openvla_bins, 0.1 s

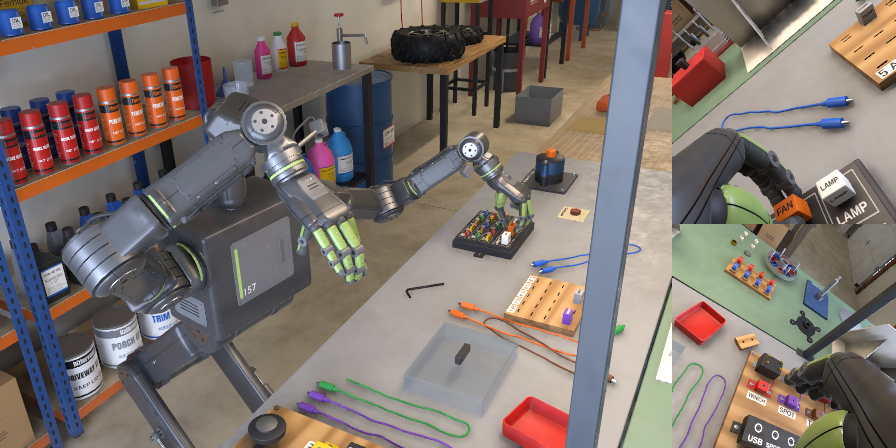R -9 53 1019, 5 90 43, 76 25 -61, 96, tips 15 -12 123, 21 106 124, 4 106 125, -13 107 122, -28 104 102. L 443 4 1679, 10 91 41, -85 -14 50, 10, tips 15 -33 124, 23 -58 126, 6 -59 125, -10 -43 55, -22 -42 51. Base. Camera 1676, -5 -90 -44

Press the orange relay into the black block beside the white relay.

127 128 128 128 128 128 255 128 128 128 128 128 128 128 128 128 128 128 128 128 128 128 127 133 131 128 128 129 0 128 127 127 128 129 128 128 129 128 128 128 128 128 128 128 128 128 128
